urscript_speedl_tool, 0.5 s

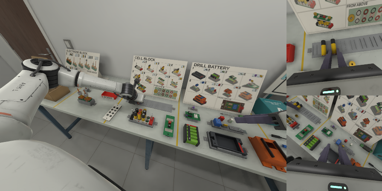R 423 335 245, -12 82 56, 98 0 21, 36. L -33 492 515, 18 82 54, 95 0 -31, 20. Base. Head 27 40. Camera 517, 0 64 77, 100 0 0

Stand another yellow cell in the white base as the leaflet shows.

speedl(in_tool([0.000, 0.000, 0.000, 0.00, 0.00, 0.00]), a=5) # right
rq_move(184) # right
speedl(in_tool([0.069, 0.000, -0.101, 0.06, 0.03, 0.19]), a=5) # left
rq_move(255) # left
set_base([0.000, 0.000, 0.000])
set_head([0.00, 0.00])
